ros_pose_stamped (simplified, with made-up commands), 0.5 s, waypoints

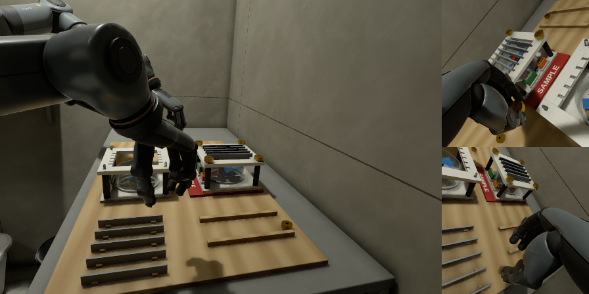R 518 -193 970, 0 0 -100, 76 65 0, 38, tips 16 20 123, 26 74 124, 6 74 125, -13 40 67. L 555 207 959, 1 1 -100, -91 41 -1, 15, tips 17 -32 123, 25 -65 124, 6 -64 124, -13 -42 57. Base. Camera 496 -574 1171, 27 91 -31, 96 -26 7
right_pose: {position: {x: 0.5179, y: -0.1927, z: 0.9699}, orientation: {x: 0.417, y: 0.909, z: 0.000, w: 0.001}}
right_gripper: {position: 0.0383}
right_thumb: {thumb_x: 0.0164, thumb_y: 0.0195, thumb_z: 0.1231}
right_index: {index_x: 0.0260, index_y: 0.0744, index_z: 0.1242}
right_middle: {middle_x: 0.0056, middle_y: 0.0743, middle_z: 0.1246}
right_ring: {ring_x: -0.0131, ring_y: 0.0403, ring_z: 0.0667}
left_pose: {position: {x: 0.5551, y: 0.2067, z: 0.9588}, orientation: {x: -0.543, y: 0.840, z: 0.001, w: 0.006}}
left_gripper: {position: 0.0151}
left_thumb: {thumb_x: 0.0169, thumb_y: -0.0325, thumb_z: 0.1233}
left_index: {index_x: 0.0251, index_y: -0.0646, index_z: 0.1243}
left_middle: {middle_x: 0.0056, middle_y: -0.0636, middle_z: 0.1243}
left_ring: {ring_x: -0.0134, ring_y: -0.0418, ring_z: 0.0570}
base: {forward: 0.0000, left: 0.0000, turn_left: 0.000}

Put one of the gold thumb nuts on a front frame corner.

right_pose: {position: {x: 0.5180, y: -0.1926, z: 0.9698}, orientation: {x: 0.417, y: 0.909, z: 0.000, w: 0.001}}
right_gripper: {position: 0.0381}
right_thumb: {thumb_x: 0.0163, thumb_y: 0.0197, thumb_z: 0.1231}
right_index: {index_x: 0.0256, index_y: 0.0745, index_z: 0.1242}
right_middle: {middle_x: 0.0056, middle_y: 0.0742, middle_z: 0.1246}
right_ring: {ring_x: -0.0133, ring_y: 0.0403, ring_z: 0.0668}
left_pose: {position: {x: 0.5302, y: 0.1796, z: 0.9534}, orientation: {x: -0.506, y: 0.863, z: 0.003, w: 0.000}}
left_gripper: {position: 0.0006}
left_thumb: {thumb_x: 0.0182, thumb_y: -0.0485, thumb_z: 0.1183}
left_index: {index_x: 0.0242, index_y: -0.0569, index_z: 0.1222}
left_middle: {middle_x: 0.0056, middle_y: -0.0549, middle_z: 0.1213}
left_ring: {ring_x: -0.0133, ring_y: -0.0418, ring_z: 0.0569}
base: {forward: -0.0002, left: 0.0000, turn_left: 0.000}
